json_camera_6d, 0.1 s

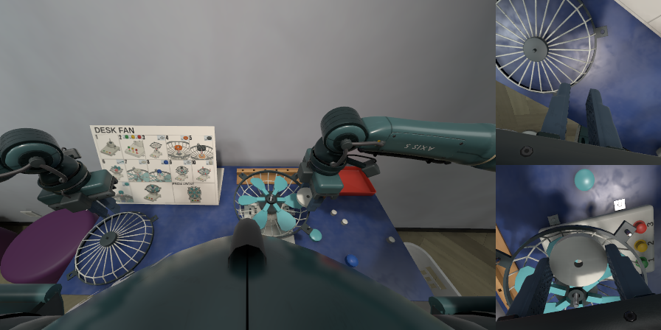R 160 81 436, 0 68 74, -1 74 -68, 57. L -360 117 429, -1 67 74, 94 -24 23, 19. Base. Head 0 48. Camera 1389, 0 -67 -74
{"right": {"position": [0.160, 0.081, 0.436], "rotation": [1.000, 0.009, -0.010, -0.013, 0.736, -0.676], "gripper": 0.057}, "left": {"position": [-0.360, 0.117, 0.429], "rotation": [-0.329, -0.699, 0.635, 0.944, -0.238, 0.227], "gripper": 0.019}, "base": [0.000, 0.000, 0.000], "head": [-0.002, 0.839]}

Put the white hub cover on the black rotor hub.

{"right": {"position": [0.106, 0.060, 0.436], "rotation": [1.000, 0.010, -0.005, -0.011, 0.738, -0.675], "gripper": 0.047}, "left": {"position": [-0.360, 0.117, 0.429], "rotation": [-0.329, -0.699, 0.636, 0.944, -0.239, 0.226], "gripper": 0.019}, "base": [0.000, 0.000, 0.000], "head": [-0.003, 0.838]}
